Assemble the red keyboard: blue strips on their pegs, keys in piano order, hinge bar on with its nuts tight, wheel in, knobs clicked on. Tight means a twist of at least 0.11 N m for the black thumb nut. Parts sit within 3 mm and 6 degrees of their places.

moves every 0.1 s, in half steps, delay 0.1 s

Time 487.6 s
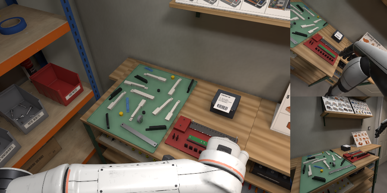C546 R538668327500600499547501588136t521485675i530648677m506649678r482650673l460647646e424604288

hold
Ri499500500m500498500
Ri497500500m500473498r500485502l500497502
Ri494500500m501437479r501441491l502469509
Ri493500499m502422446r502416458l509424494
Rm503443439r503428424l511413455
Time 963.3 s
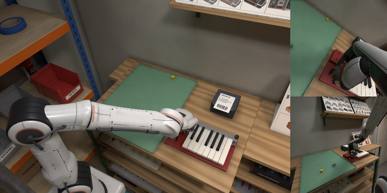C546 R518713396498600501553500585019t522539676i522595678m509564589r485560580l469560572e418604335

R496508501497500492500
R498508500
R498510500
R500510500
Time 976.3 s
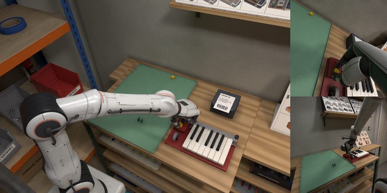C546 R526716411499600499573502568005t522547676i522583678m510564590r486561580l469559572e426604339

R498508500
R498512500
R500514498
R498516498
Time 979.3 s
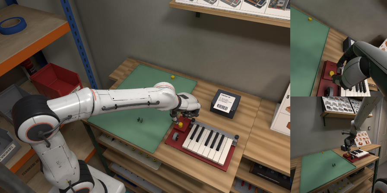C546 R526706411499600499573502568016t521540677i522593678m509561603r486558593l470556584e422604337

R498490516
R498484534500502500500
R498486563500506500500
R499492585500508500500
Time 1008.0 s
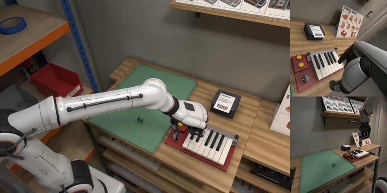C546 R529684378500600500599500512046t521520677i521612678m509562605r486557593l470556584e403605328

hold
hold
hold
hold
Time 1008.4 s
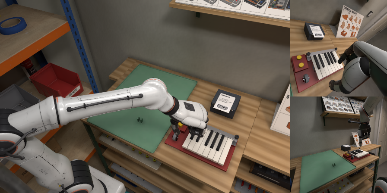C546 R529684378500600500599500512046t521520677i521612678m509562605r486557593l470556584e403605328

done
